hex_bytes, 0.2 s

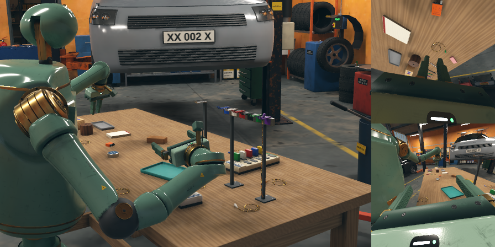R -46 367 1343, -49 -10 87, 87 -17 47, 110. L -428 431 2124, -24 92 30, -67 7 -74, 20. Base. Camera 595, -1 23 97, 100 2 0

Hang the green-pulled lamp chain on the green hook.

800800800800800800000800800800800800800D08855750910
